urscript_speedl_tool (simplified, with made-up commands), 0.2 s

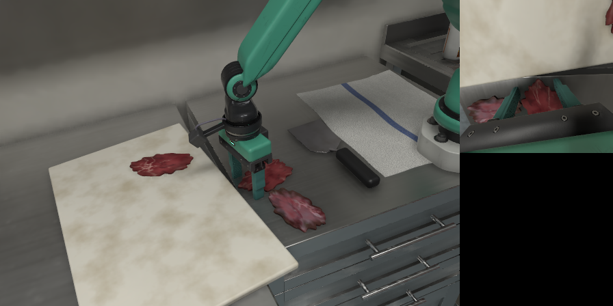R -9 495 562, 0 100 0, -52 0 86, 68. Camera 507, -5 60 80, 100 9 0

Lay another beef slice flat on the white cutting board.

speedl(in_tool([0.000, 0.000, 0.000, 0.00, 0.00, 0.00]), a=5)
rq_move(190)
